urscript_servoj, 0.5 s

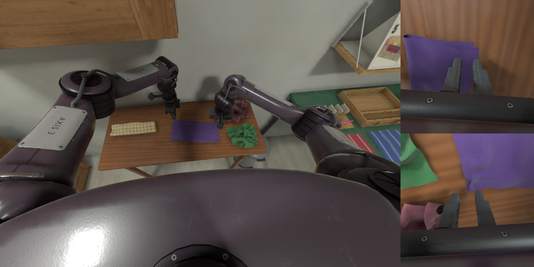R joints 51 32 -65 84 -81 -39 140, 508 -151 816, 15 -2 -99, 17 99 0, 22. L joints 81 5 -112 44 -74 14 35, 562 97 822, -14 2 -99, 98 -12 -14, 16. Torso joints 764. Base. Head -6 63. Camera 120 -8 1455, 45 -4 -89, -10 -99 0
servoj([0.8937, 0.5609, -1.1343, 1.4712, -1.4213, -0.6820, 2.4439]) # right
rq_move(203) # right
servoj([1.4140, 0.0844, -1.9571, 0.7759, -1.2883, 0.2409, 0.6118]) # left
rq_move(218) # left
set_torso([0.764])
set_base([0.000, 0.000, 0.0000])
set_head([-0.1011, 1.0994])

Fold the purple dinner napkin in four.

servoj([0.9594, 0.5453, -1.2118, 1.4220, -1.4509, -0.5586, 2.4778]) # right
rq_move(194) # right
servoj([1.4276, 0.4476, -1.8589, 1.2997, -1.1617, -0.0743, 0.9180]) # left
rq_move(202) # left
